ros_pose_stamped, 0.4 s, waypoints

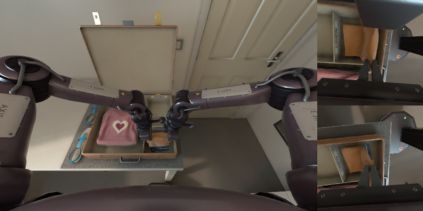R 396 -54 203, -7 14 -99, -100 0 7, 5. L 398 47 203, -6 -14 -99, -100 0 7, 7. Base. Head 0 52. Camera 132 0 826, 62 0 -79, 0 -100 0
right_pose: {position: {x: 0.3965, y: -0.0539, z: 0.2032}, orientation: {x: -0.705, y: 0.705, z: 0.072, w: 0.024}}
right_gripper: {position: 0.0047}
left_pose: {position: {x: 0.3981, y: 0.0474, z: 0.2033}, orientation: {x: 0.707, y: -0.703, z: 0.026, w: 0.072}}
left_gripper: {position: 0.0066}
base: {forward: 0.0000, left: 0.0000, turn_left: 0.000}
head: {pan: 0.002, tilt: 0.902}

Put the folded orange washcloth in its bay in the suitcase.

right_pose: {position: {x: 0.3772, y: -0.0528, z: 0.1559}, orientation: {x: -0.708, y: 0.702, z: 0.070, w: 0.026}}
right_gripper: {position: 0.0066}
left_pose: {position: {x: 0.3769, y: 0.0481, z: 0.1560}, orientation: {x: 0.711, y: -0.699, z: 0.028, w: 0.071}}
left_gripper: {position: 0.0065}
base: {forward: 0.0000, left: 0.0002, turn_left: 0.000}
head: {pan: 0.003, tilt: 0.902}
